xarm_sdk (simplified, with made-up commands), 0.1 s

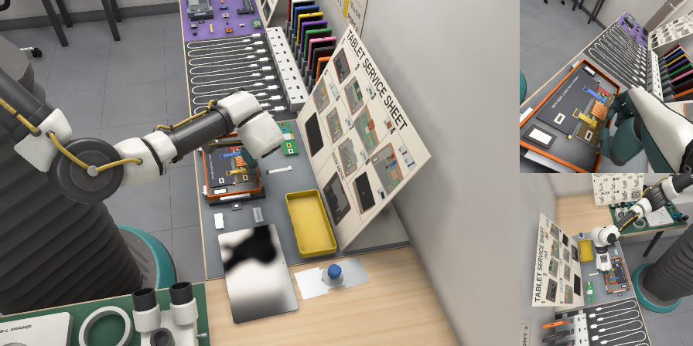R 405 -402 801, 0 0 -100, 64 76 -1, 7, tips 18 31 106, 18 63 108, 7 44 69, -10 41 61, -22 40 55. Base. Camera -60 -851 1541, 48 43 -77, 65 -76 -2
arm.set_servo_cartesian([405.4, -401.9, 800.6, -179.6, 0.0, 139.9])
arm.set_gripper_position(65)
arm.move_thumb(17.8, 31.3, 106.0)
arm.move_index(18.2, 62.7, 107.6)
arm.move_middle(6.5, 44.4, 69.0)
arm.move_ring(-9.9, 41.4, 60.8)
arm.move_little(-21.7, 39.8, 55.2)
base.move(0.0, 0.0, 0.0)

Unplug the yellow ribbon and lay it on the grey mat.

arm.set_servo_cartesian([377.8, -378.2, 800.6, -180.4, 0.1, 140.3])
arm.set_gripper_position(58)
arm.move_thumb(17.9, 30.6, 106.1)
arm.move_index(17.9, 63.0, 107.7)
arm.move_middle(6.5, 43.7, 73.0)
arm.move_ring(-10.0, 40.9, 62.8)
arm.move_little(-21.0, 39.4, 56.6)
